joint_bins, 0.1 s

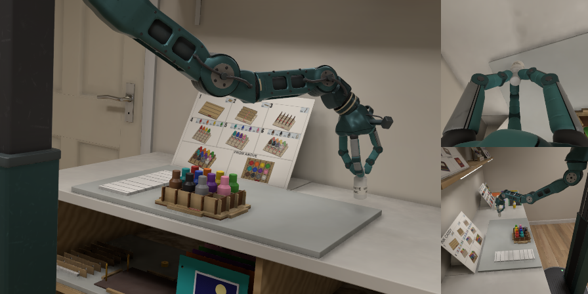R joints 36 51 46 -15 -45 -161, 611 -417 135, 16 -19 -97, -64 73 -25, 12, tips 0 -13 151, 14 8 151, -13 8 151. Torso joints 735. Base. Camera -732 -836 405, 84 51 -17, 53 -84 7

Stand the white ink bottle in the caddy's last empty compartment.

127 117 160 130 107 123 51 128 128 128 128 128 128 128 128 128 128 128 128 128
